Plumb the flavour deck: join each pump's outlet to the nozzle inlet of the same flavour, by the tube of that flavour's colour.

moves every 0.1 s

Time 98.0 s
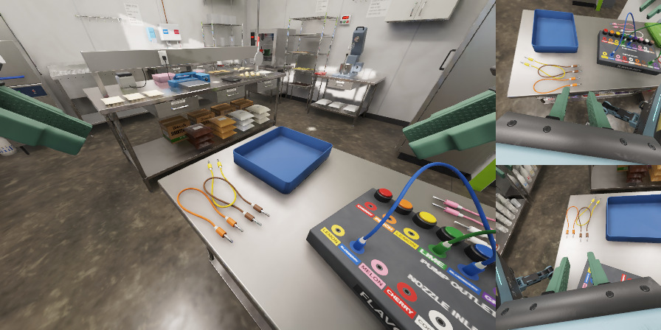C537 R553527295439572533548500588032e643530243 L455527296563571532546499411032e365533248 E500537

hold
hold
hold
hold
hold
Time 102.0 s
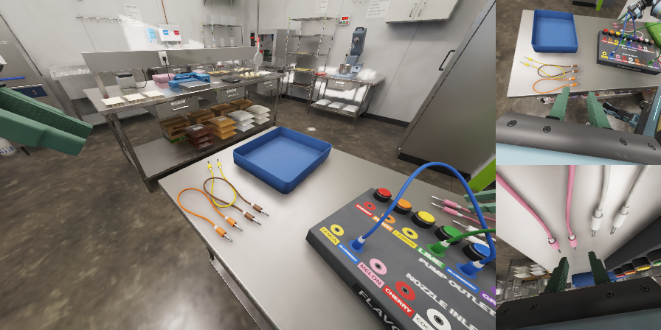C537 R655592327447573544437500423036e648550234 L455527296563571532546500411032e365533249 E500537

R500503501502508503500
hold
hold
hold
R498510503
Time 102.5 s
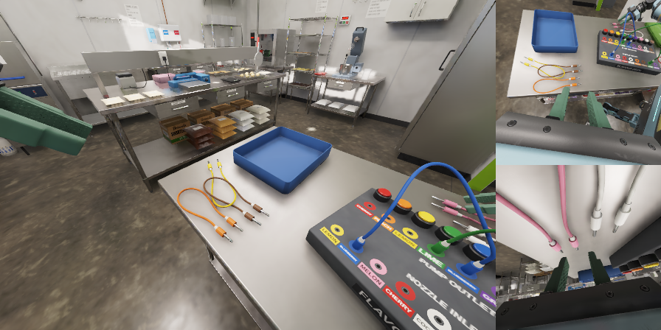C537 R655593327448571549431500427036e648550231 L455527296563571532546500411032e365533249 E500537

R497518506501500499500
R497520506
R498517504
R499514502
R500511501
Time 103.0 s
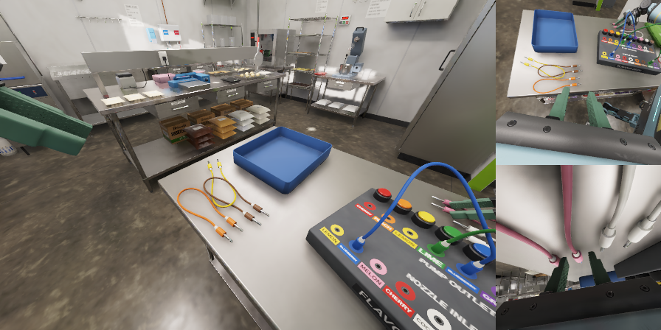C537 R654603330449571549431501427036e648552234 L455527296563571532546500411032e365533249 E500537

R500506500
hold
hold
hold
R500501500500500500464
hold
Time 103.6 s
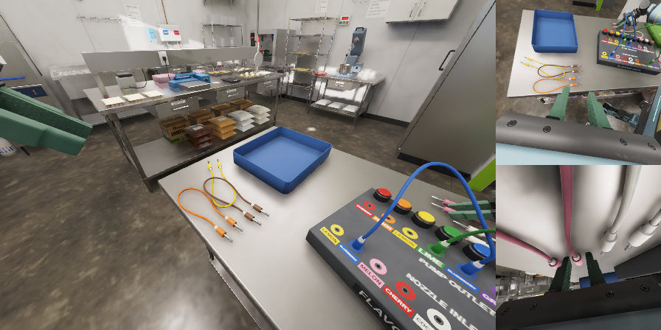C537 R654603329449571549431501427020e648552234 L455527296563571532546500411032e365533249 E500537

hold
hold
hold
hold
R500488500 L500500500500500500514
R499473500500499500500
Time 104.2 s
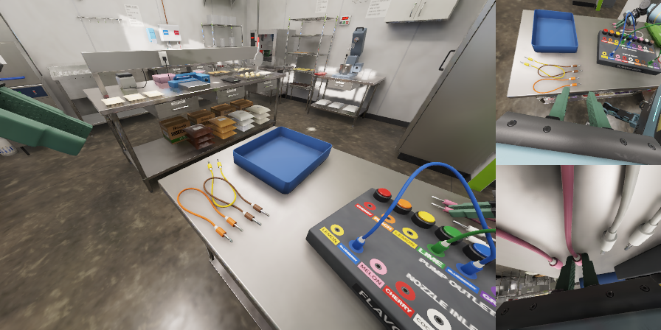C537 R654602329449571549431501427014e648552233 L455527296563571532546500411033e365533249 E500537

R498461500499494498500
R496457500497488496500
R494461500496482494500
R492468499495477492500e488484537 Le500500499
R492472499495474491500
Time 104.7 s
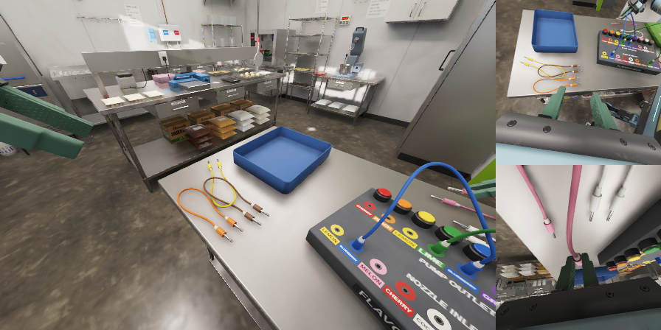C537 R652582329445577532452502412014e645546243 L455527296563571532546500411046e365533249 E500537

R493472499495473490500
R493475498496473490500
R493475499498474490500
R494477499499476490500
R495479500499478491500
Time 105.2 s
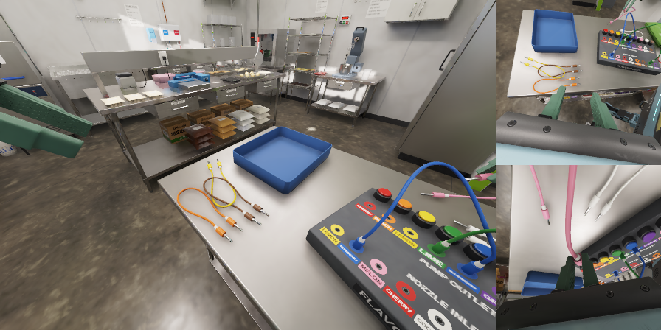C537 R648569328452587505494502400014e634536262 L455527296563571532546500411046e365533248 E500537

R495481501500479492500
R495481501501479492500
R496479500502479492500
R495476501503478492500
R494473502504475491500
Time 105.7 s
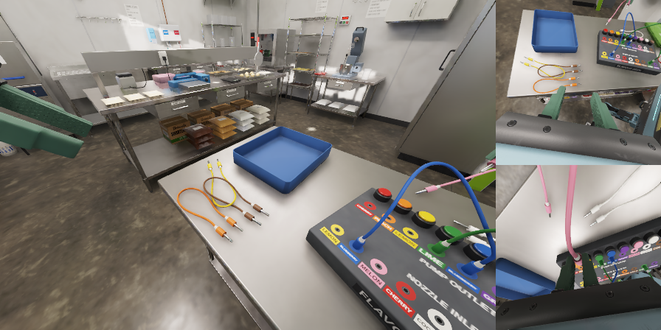C537 R646556328470595490538502407014e626525269 L455527296563571532546500411046e365533249 E500537

R492471504505474491500e488474500
R491470505505474491500
R491470505506474492500
R490470505508474493500
R490469506509474494500
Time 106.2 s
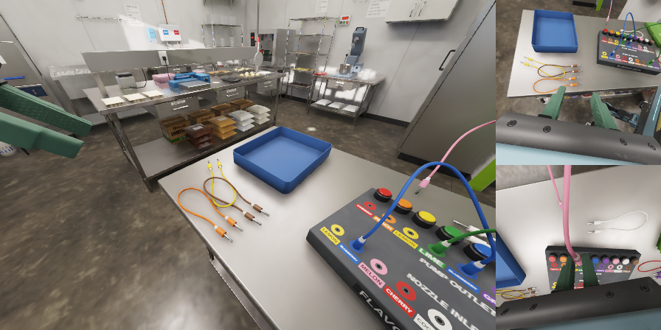C537 R641540330492599491577501437014e621513267 L455527296563571532546500411046e365533248 E500537

R489468506509474495500
R488469507509475496500
R488469508510474496500e495484492
R484470506511474497500
R478472504510475499500
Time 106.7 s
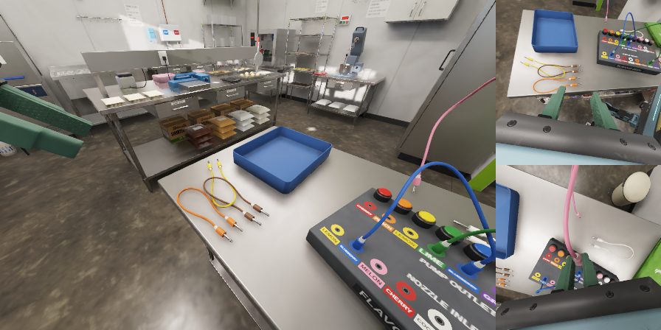C537 R635524333501600506597501476014e619505262 L455527296563571532546500411046e365533248 E500537

R467479499510476500500
R455486495509478501500e517503482
R448490491508481501500e516507486
R446494490507482502500e512508491
R445496489507483502500e510510497
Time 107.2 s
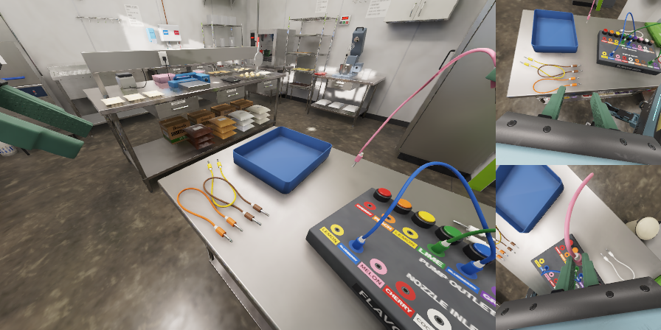C537 R610515331495597524598500521014e626505255 L455527296563571532546500411046e365533249 E500537

R445496489507484503500e507513504
R446495489506484504500e502509506
R446496489505483504500e499508509
R445496489506483504500
R445496489506484504500
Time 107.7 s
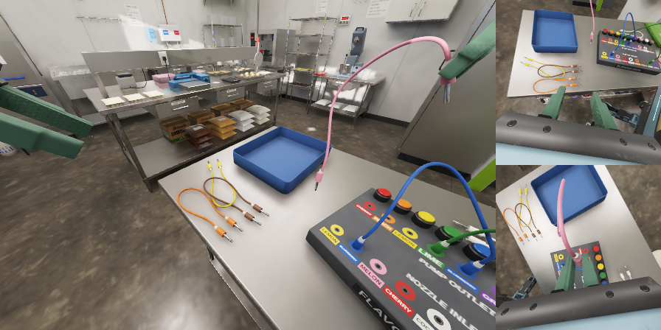C537 R580513324481593532586500551014e627510258 L455527296563571532546500411046e365533248 E500537

R446495489505484505500
R447495489505484505500e490502514
R450496489504485505500
R454497490504486504500
R459496491504488504500
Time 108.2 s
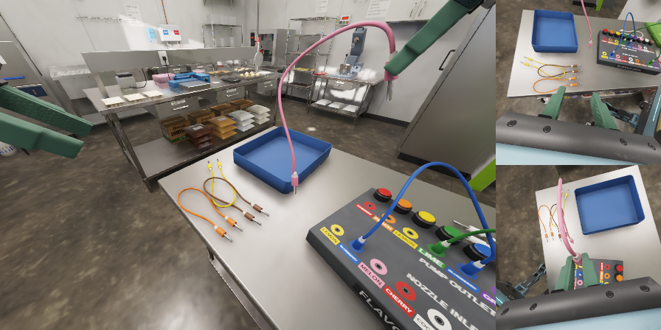C537 R555510319466588532570501572014e621510264 L455527296563571532546500411046e365533248 E500537

R462496491503489504500
R467497492502490504500
R471498493502491504500
R475498495502492503500e492497505
R478497495502493502500
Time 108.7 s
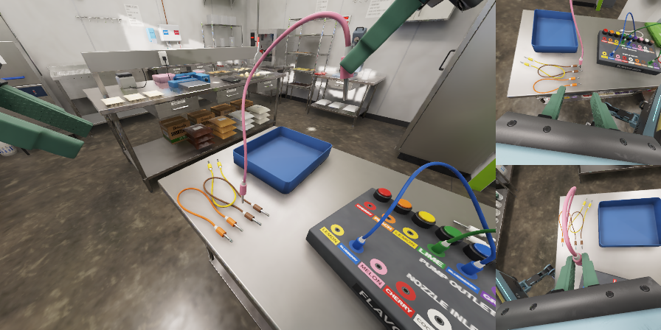C537 R535509314454584529554500584014e616509269 L455527296563571532546500411046e365533248 E500537

R482497495502494502500
R487499497501496502500
R493500499500498501500
R498500500500499501500
R500499500
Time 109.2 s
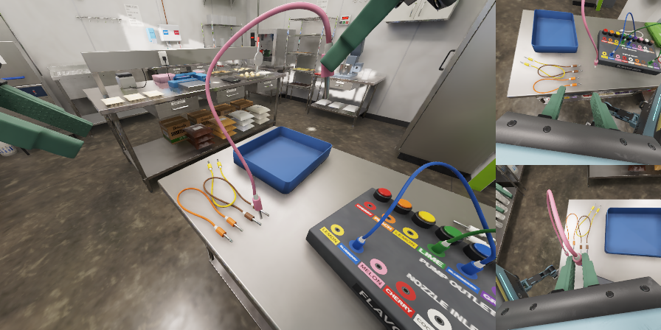C537 R529508313451583527548500588014e613508271 L455527296563571532546500411046e365533248 E500537

hold
hold
B497499497
B489496489
B478492478
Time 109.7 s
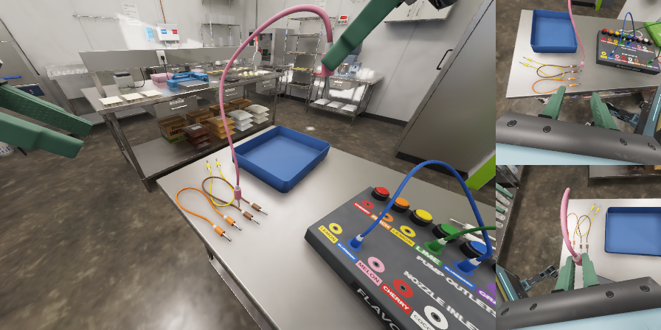C537 R529508313450583526548501588014e614508270 L455527296563571532546499411046e366533248 E500537

B467488467
B457485457
B449483450
B444481444
B440480440
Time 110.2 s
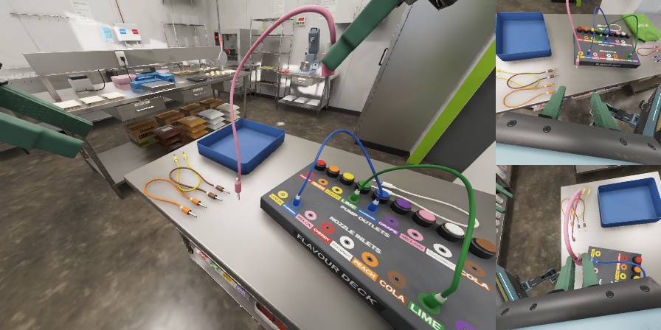C537 R529508313450582527548500588014e614508271 L455527296563571532546499411046e365533248 E500537

B438480438
B438480438
B440481440
B444482444
B451484451
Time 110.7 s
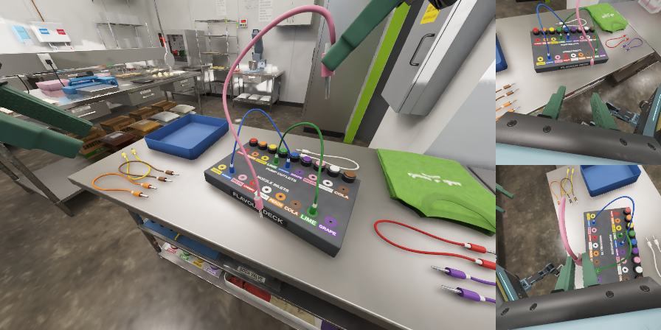C537 R529508313450582527548500588014e613508271 L455527296563571532546500411046e365533249 E500537

B459486458
B468489467
B478492477
B489496489
hold
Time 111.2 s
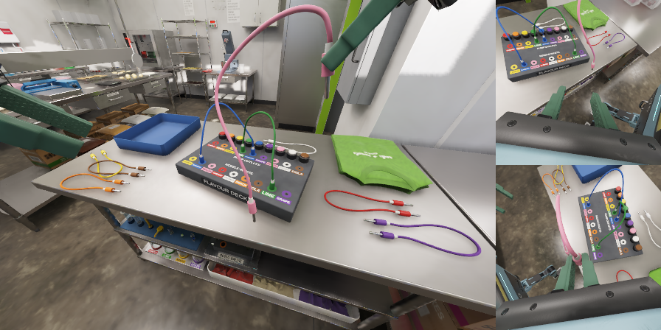C537 R529508313450582527548500588014e613509272 L455527296563571533546500411046e365533249 E500537

hold
hold
hold
hold
hold
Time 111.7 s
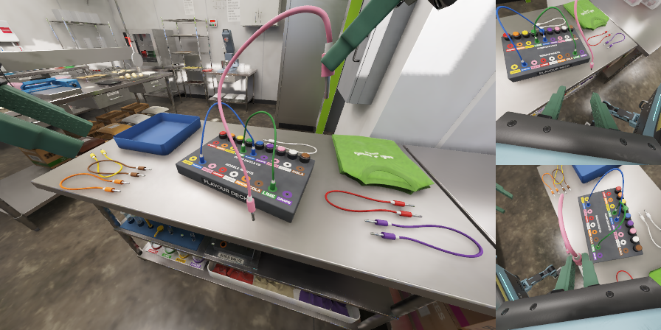C537 R529508313450582527548500588014e613508271 L455527296563571532546500411046e365533249 E500537

hold
hold
hold
hold
hold
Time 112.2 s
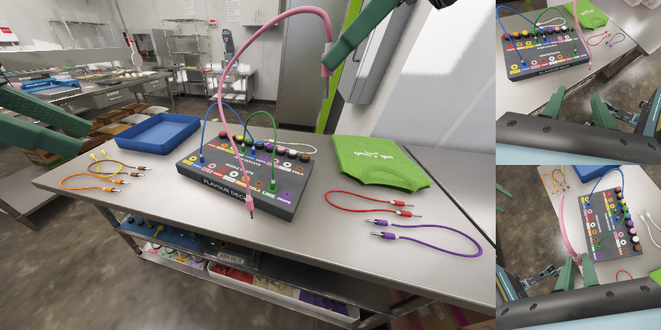C537 R529508313450582527548500588014e613508271 L455527296563571532546500411046e365533249 E500537

hold
hold
hold
hold
hold
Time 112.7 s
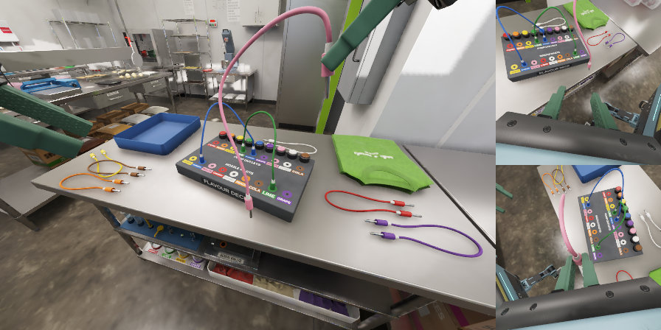C537 R529508313450582527548500588014e613508271 L455527296563571532546500411046e365533249 E500537

hold
hold
hold
hold
hold
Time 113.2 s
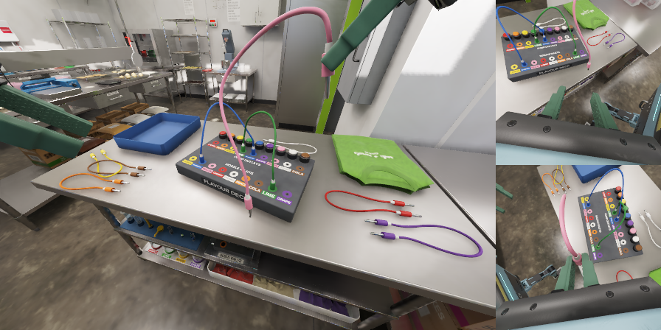C537 R529508313450582527548500588014e613508271 L455527296563571532546500411046e365533249 E500537

hold
hold
hold
hold
hold
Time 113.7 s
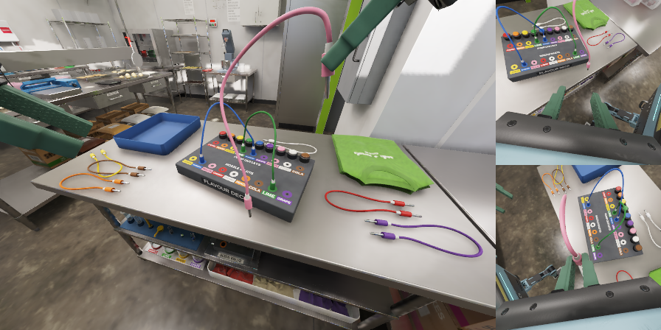C537 R529508313450582527548500588014e613508271 L455527296563571532546500411046e365533249 E500537

L508510501499500500500
L517521502497500500500
L524530503496499501500
L527534504496499501500
L529537504495500500500
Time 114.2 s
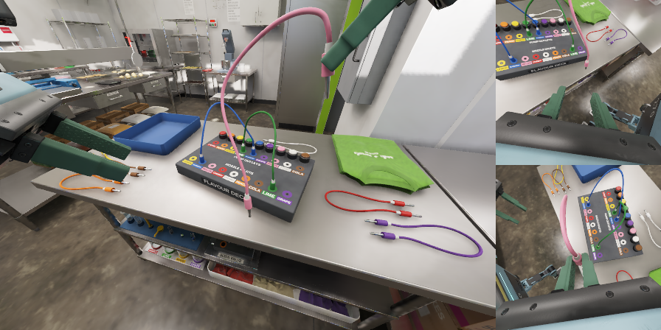C537 R529508313450582527548500588014e613508271 L463537297562573530547496412046e367535254 E500537

L530539504495500500500e511503520
L531539504495499501500
L531538504495499501500
L531537505495499500500
L530534506496499500500
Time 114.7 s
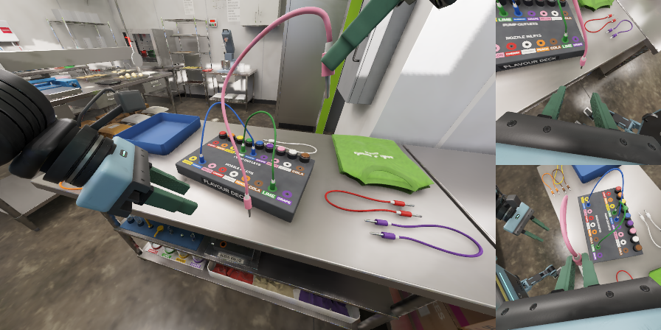C537 R529508313450582527548500588014e613508271 L481560300561576522548487413046e376538267 E500537

L527528507497500501500
L524522508497500501500
L520517508497499500500
L515512507e513502512
L508506504e505498505
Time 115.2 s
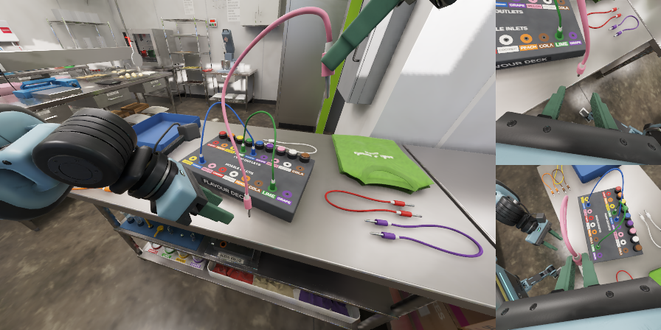C537 R529508313450582527548500588014e613508271 L493571303560578519549483414046e385541278 E500537

Le501498501
L500500500500500500500
hold
L501500501
L508502506500500499500
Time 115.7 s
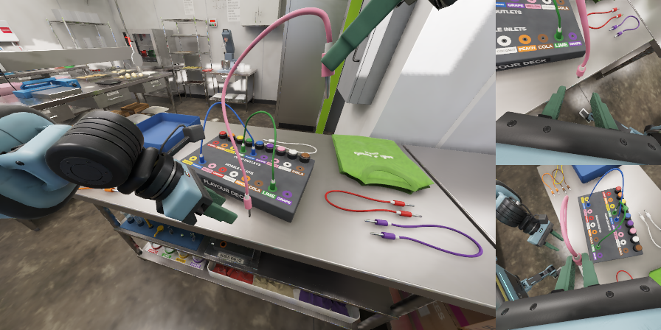C537 R529508313450582527548500588014e613508271 L495572304560577519549483414046e386540279 E500537

L517504511501500498500
L519505512
L516503511501500499500
L513501508
L511500506
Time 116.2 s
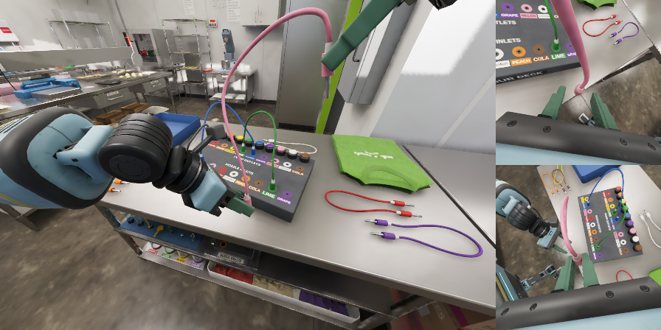C537 R529508313450582527548500588014e613508271 L503573310562576520548483414046e393542285 E500537

hold
L502500501
hold
hold
L500500500500500500460
L500500500500500500460
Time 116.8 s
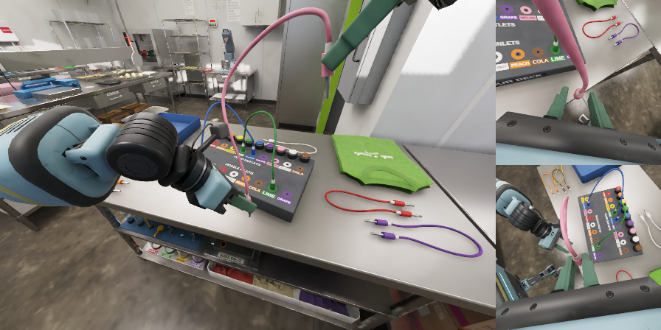C537 R529508313450582527548500588014e613508271 L504573310562576520548483414029e395542286 E500537

L500500500500500500464
hold
hold
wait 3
R497509508502507502500 L493498506501500500500
R494519516504515504500 L485496513
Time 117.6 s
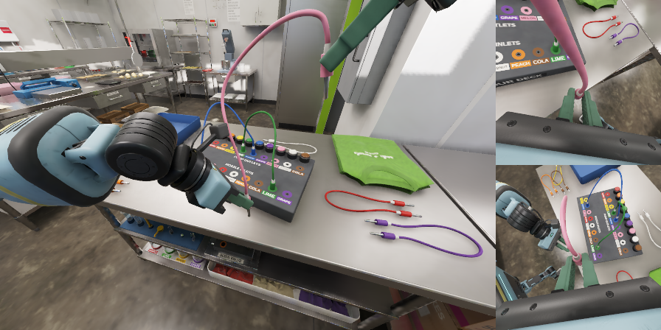C537 R528509314450582530551500586014e614509271 L503573311562576520548483414014e394542285 E500537

R492527523505521505500 L479495518502499501500
R491532528505523505500 L476494520
R494537532505522505500e501507504 L473493522502500502500e487497489
R498540536504518504500e500509506 L471493524503500502500e487497489
R504540538503512503500 L471493526503500502500e490498491
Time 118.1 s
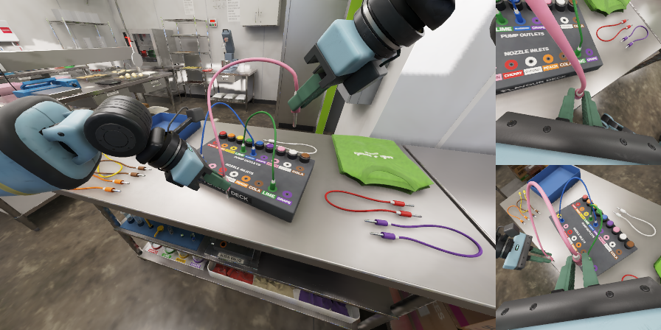C537 R525528330460574554580499560014e615513273 L490570323560576524549488414014e387542280 E500537

R507540538502506502500 L472493526502499502500
R509540538501504501500 L472492527503499502500
R510540538 L474492528503500502500
R509539538501502500500 L476492529502500502500
R509539538501502501500e496519510 L479491530502499501500
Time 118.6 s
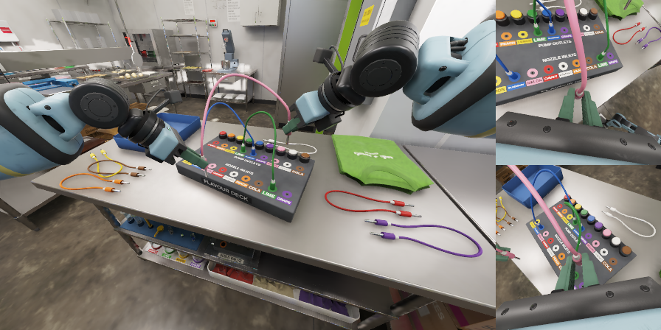C537 R530549351463572558584500554014e615525279 L476566338557577527550494413014e384542278 E500537

R508539537501502501500e493518511 L483491528503499501500
R507538536501502500500e492519511 L485492526
R503536533501502500500e488519513 L487493524502500502500
R500533530e487517512 L489494522502500501500
R496528525 L490494518502499501500
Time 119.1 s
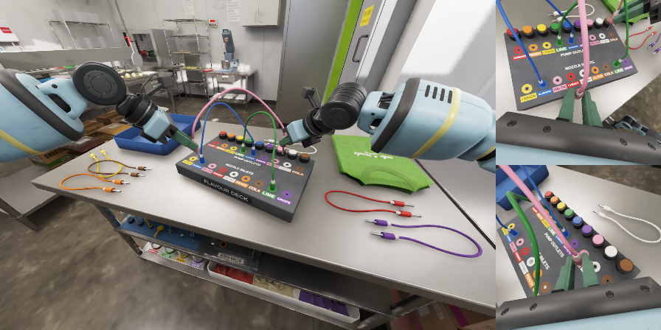C537 R532569370465571560586500551014e609535285 L468562352556577530550498414014e387541280 E500537

R493523520 L491495516
R492517516 L493495513502500501500
R494513513 L495497510
R497507507 L497498506
R499502502
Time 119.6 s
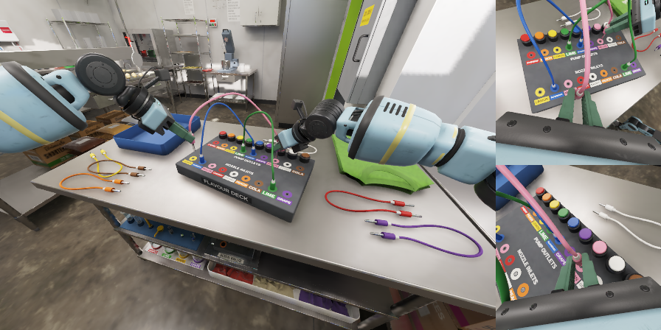C537 R529578379464571560586500551014e603540290 L464560358555577532550500414014e390540282 E500537

hold
hold
hold
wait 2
R500500501
hold
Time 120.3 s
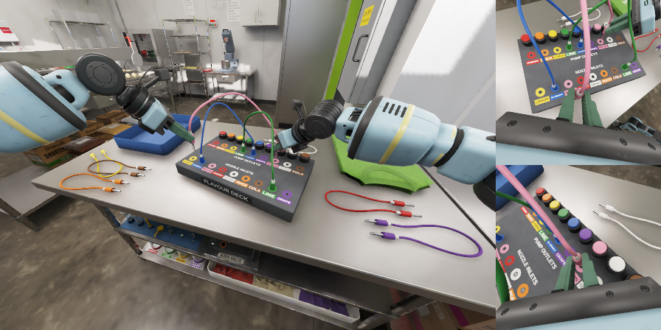C537 R529578379464571561586500551014e603540290 L464560358555577532550500414014e390540282 E500537

hold
hold
R499502499
R499505499
R499507500
R500507500
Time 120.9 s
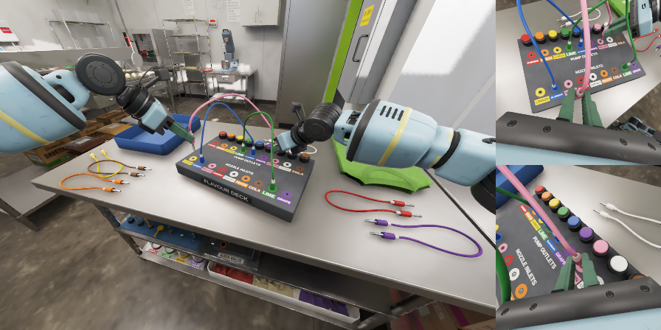C537 R528580379464571561586500551014e603541290 L464560358555577532551500414014e390540282 E500537

R500507500
R500507500
R500508500
R500508500
hold
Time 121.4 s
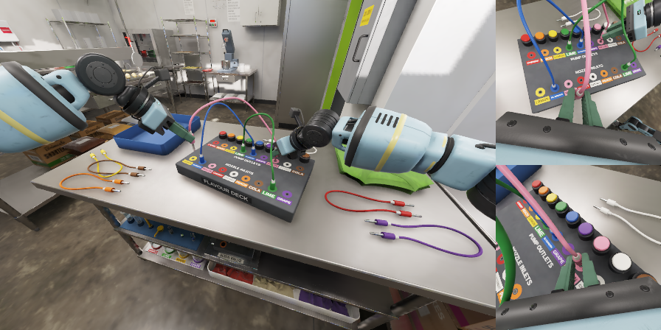C537 R529584379464571561586500551014e603543290 L464560358555577532551500414014e390540282 E500537

hold
hold
R500506500
R500511499e499501501
R500516499
R500521500
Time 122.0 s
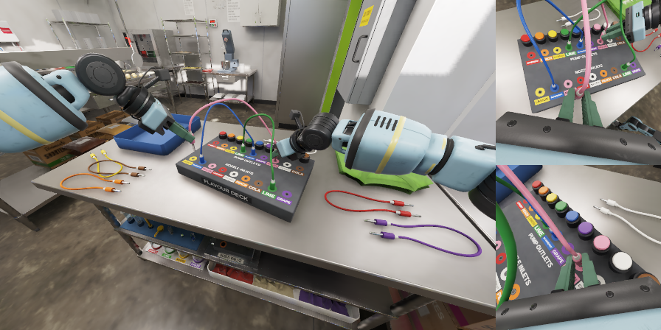C537 R529585379464570562586500551014e603544290 L464560358555577532551501414014e390540282 E500537

R500525500
R499525500
R500528500
R500530500
R500530500
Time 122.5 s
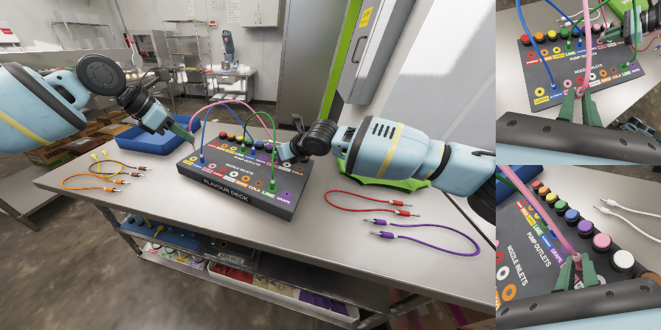C537 R529587380463567564586499550014e604546291 L464560358555577533551501414014e390541283 E500537

hold
hold
R500531499
R501534499
hold
hold
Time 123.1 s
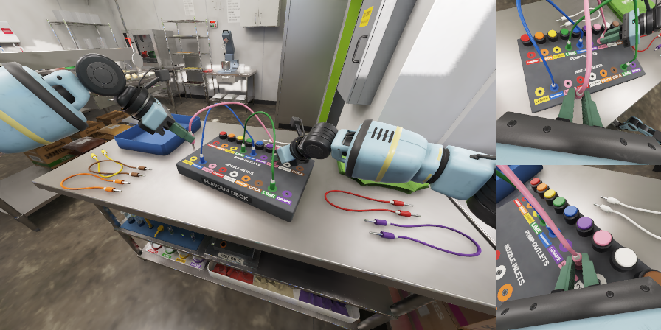C537 R529589379463567564586500551014e604547290 L464560358555577532551501414014e390541283 E500537

hold
R501525499
hold
R501519499
R501512499
R501506499
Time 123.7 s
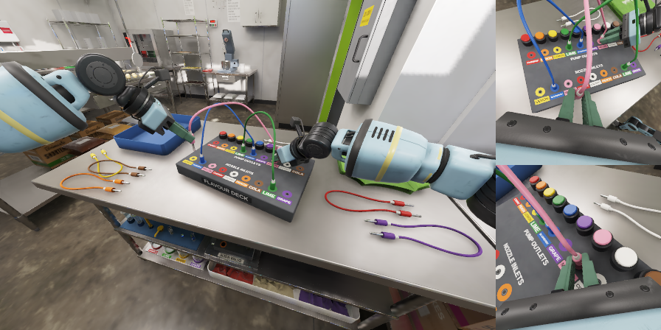C537 R529590379463569563586500551014e604547290 L464560358555577532550500414014e390540282 E500537

R501501499
R501499499
hold
hold
R501499500499501499518
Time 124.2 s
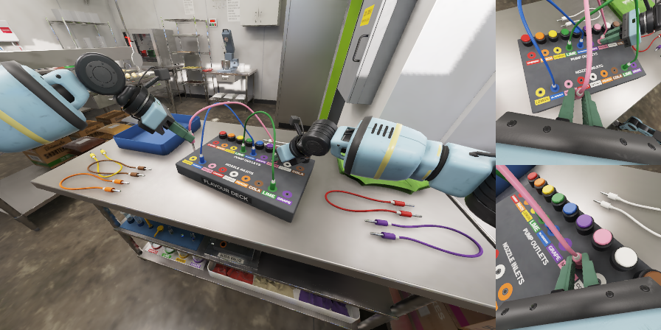C537 R529590378464571561586500551014e604546290 L464560358555577532550500414014e390540282 E500537

hold
hold
R499500499
hold
hold
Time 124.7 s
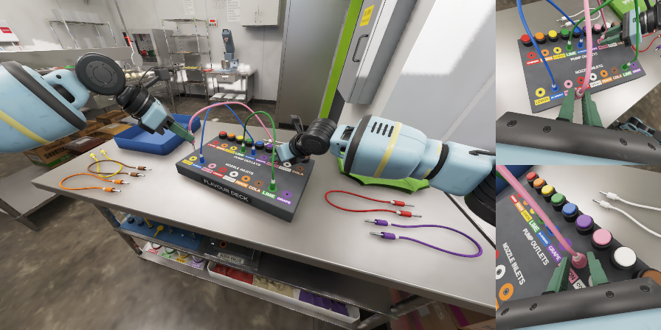C537 R529589378465571561587500550032e603546290 L464560358555577532550500414014e390540282 E500537

R502497498
R506488492e509490495
R509477485e515484491 L500501500
R510466480e517482489 L501504500500498500500
R509458479e518480488 L501508501500496500500
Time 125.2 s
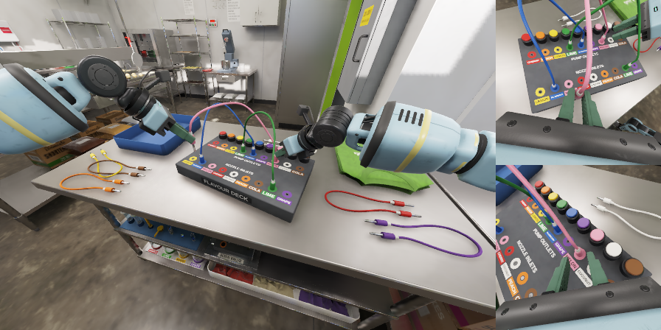C537 R533578371465571561587500550032e609540286 L464561358554577533552500415014e390541282 E500537

R504453478500499500500e512478489 L502511501500495500500
R497452475e509476489 L502511502500494499500
R493455470499498500500e507477489 L502512502500494499500e498499497
R492458466499498500500e507479489 L502513502500494500500e499500499
R492460464500498500500e507479488 L503513503500493500500
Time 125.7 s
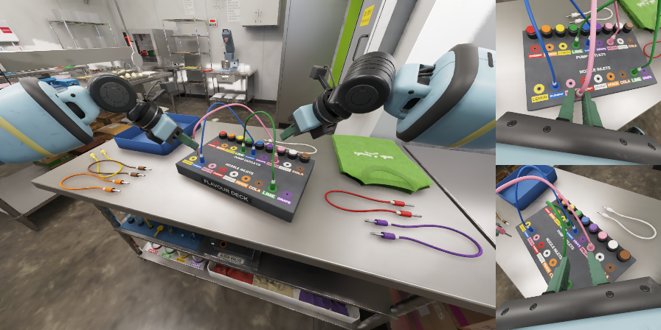C537 R531553355463571560585500552032e614528280 L466567359550577539561500421014e389541281 E500537

R490461462500498500500 L504515504500493500500
R490461462500498500500 L504514506500494500500
R491460462500497500500 L504512507500495500500
R493461462499497500500 L505511507500496500500
R497465461499496500500e506482485 L505510508500497500500
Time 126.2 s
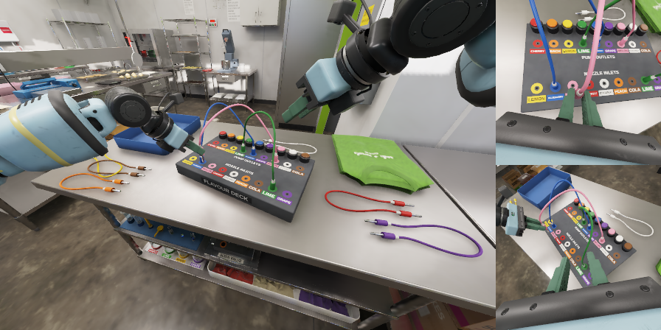C537 R526532334461571558582500557032e616517274 L468574363546577543569500427014e390544283 E500537

R507473457500492500500e517490479 L504508508500498500500
R520482456500488500500 L505506508500498500500
R531492458499485500500 L506505508
R536501461499483500500 L505506508
R535504464499483500500 L504505507
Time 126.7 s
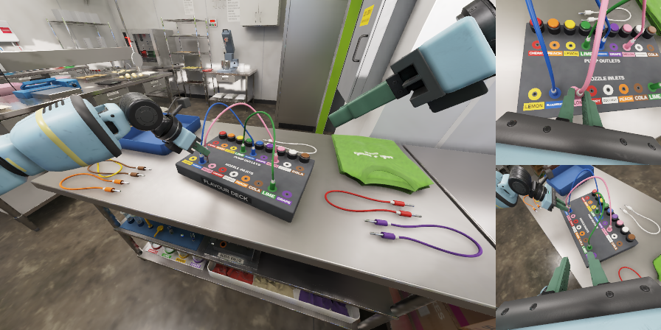C537 R538525313449571548568500573032e631520260 L470577367545577544570500429014e394545286 E500537

R532504467499485500500 L503503506500499500500
R528504472500487500500 L503502506
R524503477500489500500 L503503506
R519503482499492500500 L502503505
R513502487499494500500 L502502503
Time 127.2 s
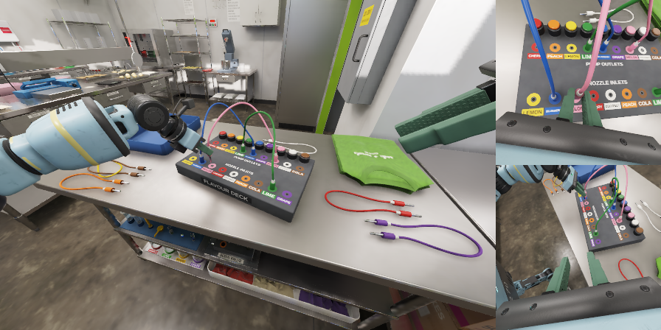C537 R553527298439571535550500587032e642530246 L472579370545578545571500430014e397546287 E500537

R506501494 L501501502
hold
R500500500
hold
L500501500
L500504500
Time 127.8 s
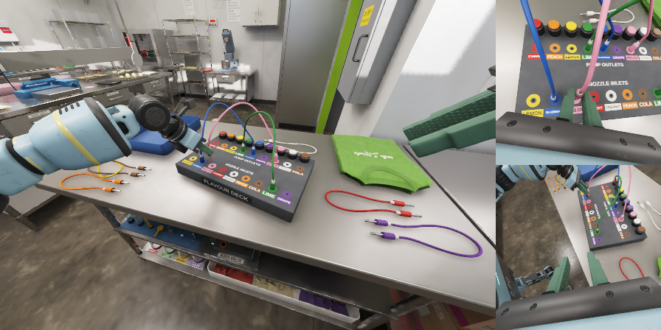C537 R554527297439571534548500588032e643531245 L473580370545578545571500430014e398546288 E500537

L500507500
L501508500
L500507500
L500506500
L500507500
